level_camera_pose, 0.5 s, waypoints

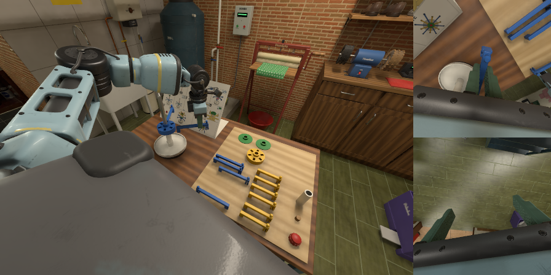R 517 227 -85, 0 100 1, 15 -1 99, 110. L -30 418 525, 1 100 -1, 17 -1 -99, 11. Base. Head 39 44. Camera 1424, 0 69 72, 100 0 0
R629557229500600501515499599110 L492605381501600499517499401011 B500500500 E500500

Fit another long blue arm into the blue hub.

L480600403501600500545500411000
